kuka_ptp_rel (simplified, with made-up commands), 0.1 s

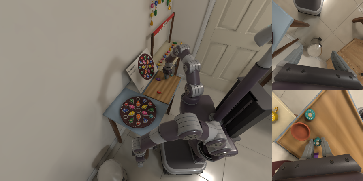R joints 79 40 27 81 0 32 -108, 147 -620 37, 1 -1 -100, -48 88 -1, 27. L joints 1 30 11 100 0 38 -1, 466 194 134, 0 0 -100, 0 100 0, 94. Torso joints 655. Base. Camera 455 405 1030, 2 -65 -76, -100 2 -5

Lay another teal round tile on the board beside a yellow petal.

R: PTP_REL {A1 -0.21, A2 -1.53, A3 -0.36, A4 0.80, A5 -0.01, A6 1.10, A7 0.22}
R: GRIP(0.0)
